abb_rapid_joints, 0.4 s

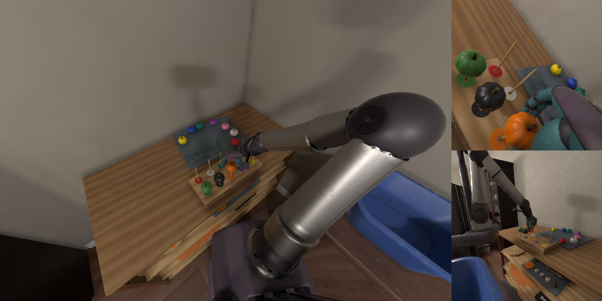R joints 54 26 51 125 32 25 -94, 426 54 142, 0 0 -100, 54 84 0, 49, tips 15 14 124, 24 78 126, 6 78 126, -10 43 56, -22 42 51. Torso joints 638. Base. Head -8 50. Camera 17 142 759, 63 -9 -77, -14 -99 0
MoveAbsJ [53.6,26.2,51.4,124.9,32.4,24.7,-93.5], vmax, fine, tool0;
g_MoveTo 49.1;
Set_thumb [15.3,13.7,124.5];
Set_index [24.2,77.8,125.6];
Set_middle [6.4,77.8,125.5];
Set_ring [-9.9,43.1,55.9];
Set_little [-22.0,42.1,50.8];
Set_torso [638.4];
Set_base [0.0,0.0,0.0];
Set_head [-8.1,50.2];

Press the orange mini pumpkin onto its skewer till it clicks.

MoveAbsJ [52.0,30.8,50.1,125.4,31.4,20.4,-95.0], vmax, fine, tool0;
g_MoveTo 34.6;
Set_thumb [16.6,32.7,121.4];
Set_index [22.6,68.4,124.4];
Set_middle [6.2,68.9,123.5];
Set_ring [-10.0,43.4,55.9];
Set_little [-21.6,42.1,50.7];
Set_base [0.0,-0.1,0.0];
